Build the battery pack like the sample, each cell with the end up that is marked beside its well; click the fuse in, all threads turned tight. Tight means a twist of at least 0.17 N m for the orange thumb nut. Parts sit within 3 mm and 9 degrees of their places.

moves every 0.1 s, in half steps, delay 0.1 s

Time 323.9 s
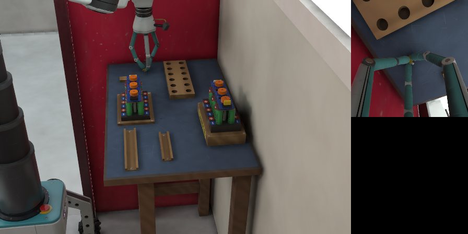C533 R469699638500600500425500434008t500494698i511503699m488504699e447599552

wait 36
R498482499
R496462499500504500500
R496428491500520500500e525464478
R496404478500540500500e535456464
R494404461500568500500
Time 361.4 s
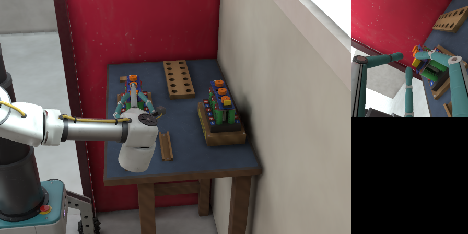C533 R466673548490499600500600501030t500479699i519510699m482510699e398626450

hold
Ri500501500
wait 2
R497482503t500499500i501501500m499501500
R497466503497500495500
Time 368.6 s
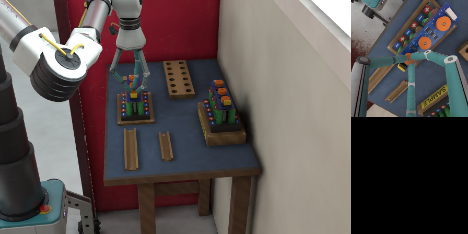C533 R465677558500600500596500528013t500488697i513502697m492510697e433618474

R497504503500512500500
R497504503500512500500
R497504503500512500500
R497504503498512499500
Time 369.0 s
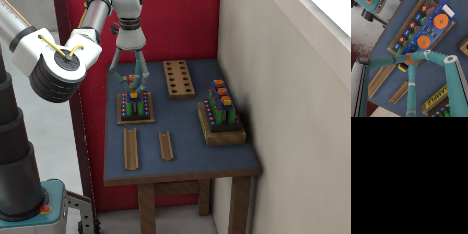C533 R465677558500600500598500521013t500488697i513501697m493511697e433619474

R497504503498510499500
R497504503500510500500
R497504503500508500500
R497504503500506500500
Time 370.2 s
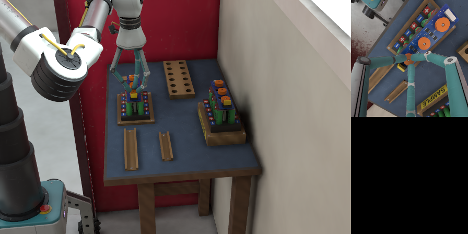C533 R465677558500600500590500544022t500482699i515507699m486510699e435616473

R498498499500426500500t500498500i503502500m496501500
R498500501500460500500m500501500
R498504501m501500500
R498506501
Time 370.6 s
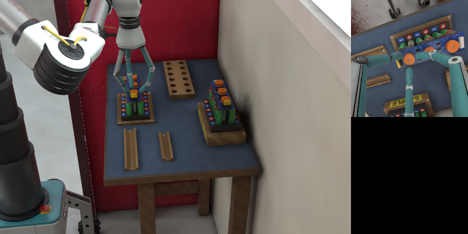C533 R465677558500600500565500576032t500478700i519511700m480511700e436612472

R498506501
hold
hold
hold
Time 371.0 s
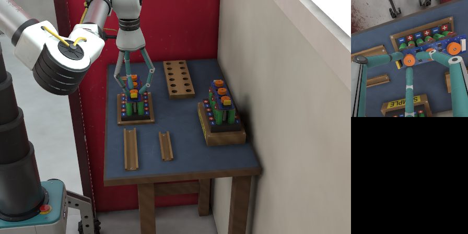C533 R465678558500600500565500576032t500478700i519511700m481511700e436613472

Rt500503500i498499500m503498500
Rt500505500i496498500m505497500
Rt500505500i496498500m505497500
Rt500505500i496497500m505497500
Rt500501500i496497500m501500500
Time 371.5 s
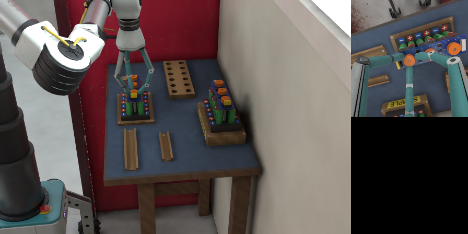C533 R465678558500600500565500576023t500482700i516509699m485509700e436613472

Rt500501500i499500500m502499499
Rt500509497i491495496m512493495
Rt500516494i483491493m520488492
Rt500516494i483490493m520488492
hold
Rm520488492
Rt500514496
R499498502500502500500
R499498502500506500500
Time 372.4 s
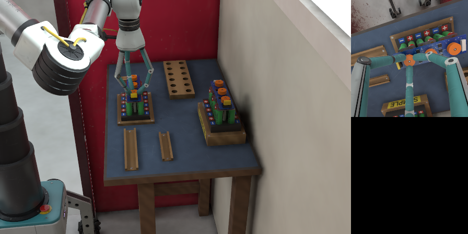C533 R465678558500600500565500576018t500485699i513507699m486508700e436613472

R499498502500512500500
R499496502498520499500
R498498501498526499500t500514495i483493493
R498498501500530500500
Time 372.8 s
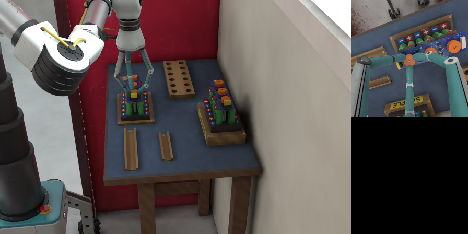C533 R465678558500600500571500571018t500485699i514506699m487509699e436614472

R498498501500532500500i481494493m518486492
R498496501500532500500t500515495i479494493m518484492
R499496504500534500500t500517494i476493491m520482490
R499498504500534500500t500518493i473493489m522479488
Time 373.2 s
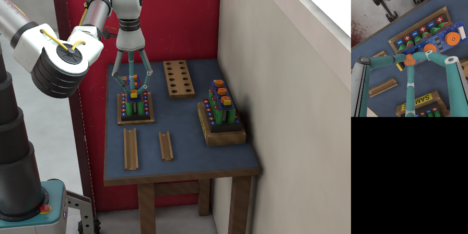C533 R465678558500600500583500556018t500485699i515505699m488510699e435615473

R497498503500532500500t500520493i471493489m522478488
R497498503500526500500t500519493i471495490m521477488
R498504501498518499500i478491491m522484489
R496504501500514500500
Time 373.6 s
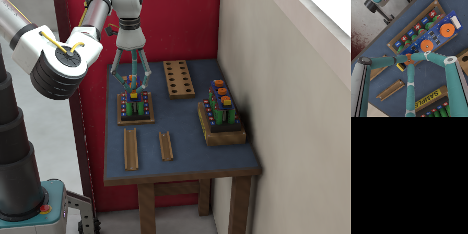C533 R465677558500600500591500541012t500488697i512503697m490509698e434617473

R496504501500512500500
R496504501500512500500
R497504503500510500500
R497504503498510499500
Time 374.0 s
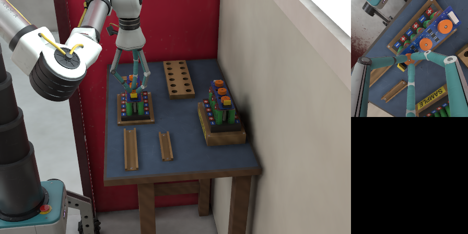C533 R465677558500600500594500534013t500488697i513502698m492510698e433617473

R497504503500510500500
R497504503500512500500
R497504503500512500500
R497504503500512500500
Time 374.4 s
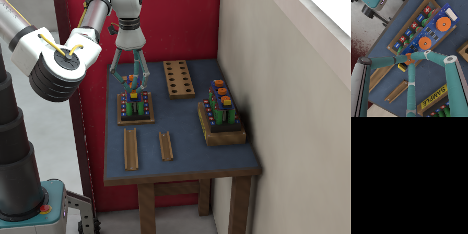C533 R465677558500600500596500529013t500488697i514502698m493511698e433618474

R497504503500512500500
R497504503500512500500
R497504503498512499500
R497504503498510499500
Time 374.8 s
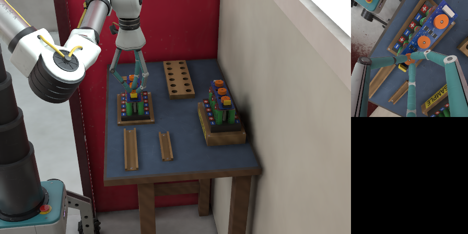C533 R465677558500600500598500522013t500488697i514501697m493511698e432619474

R497504503500510500500
R497504503500512500500
R497504503500512500500e499498496
hold
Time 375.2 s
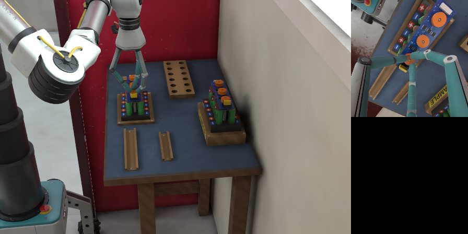C533 R465677558500600500599500516013t500488697i514501697m494512698e432619474

hold
hold
hold
R497498503500494500500t500514495i478494492m517484491
R497494503500482500500t500505498i489500497m506490496
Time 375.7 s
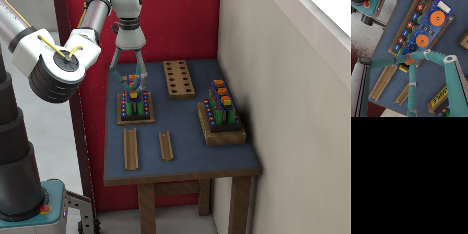C533 R465677558500600500599500513013t500488697i514500697m494512698e433619474

R497494503500452500500t500493501i502507501m493498500
R497494503500420500500t500490502i506509502m489501501
R496496501498398499500t500489503i509509503m487500502
R498498499500396500500t500495501i505505501m492501501
